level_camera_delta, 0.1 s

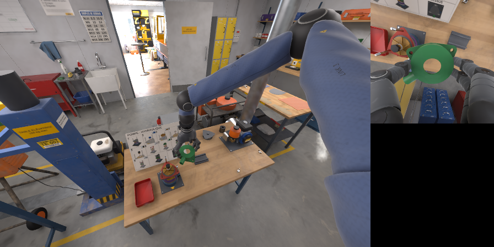R 9 617 483, 1 100 0, 87 -1 50, 91, tips 0 -58 177, 15 56 178, -15 55 178. Base. Camera 884, 0 64 77, 100 0 0

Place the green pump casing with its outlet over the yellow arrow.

R462480477499462500485t500522498i500482499m500484499 B500500500
